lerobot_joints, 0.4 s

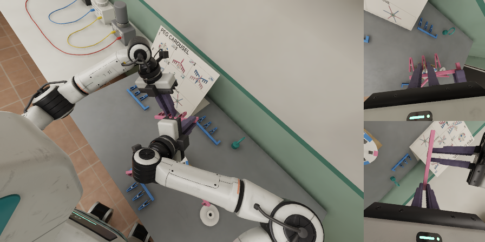R joints 113 32 -101 131 -134 99 -14, 521 -138 312, 87 -17 -46, 49 44 76, 11. L joints 82 5 -50 62 -98 98 56, 551 -47 256, -3 -47 -88, 6 -88 47, 16. Torso joints 355. Base. Camera 209 -156 832, 50 8 -86, 40 -90 14
{"right_j1.pos": 113.1, "right_j2.pos": 32.0, "right_j3.pos": -100.9, "right_j4.pos": 130.6, "right_j5.pos": -133.6, "right_j6.pos": 99.1, "right_j7.pos": -13.9, "right_grip.pos": 8, "left_j1.pos": 81.7, "left_j2.pos": 5.2, "left_j3.pos": -50.0, "left_j4.pos": 61.6, "left_j5.pos": -98.5, "left_j6.pos": 98.4, "left_j7.pos": 55.6, "left_grip.pos": 13, "t1.pos": 355.3, "forward.pos": 0.0, "left.pos": 0.0, "turn_left.pos": 0.0}

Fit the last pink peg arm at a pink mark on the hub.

{"right_j1.pos": 113.1, "right_j2.pos": 32.0, "right_j3.pos": -100.9, "right_j4.pos": 130.6, "right_j5.pos": -133.6, "right_j6.pos": 99.2, "right_j7.pos": -13.8, "right_grip.pos": 0, "left_j1.pos": 81.6, "left_j2.pos": 5.3, "left_j3.pos": -50.1, "left_j4.pos": 62.0, "left_j5.pos": -98.6, "left_j6.pos": 98.3, "left_j7.pos": 56.3, "left_grip.pos": 24, "t1.pos": 355.3, "forward.pos": 0.0, "left.pos": 0.0, "turn_left.pos": 0.0}
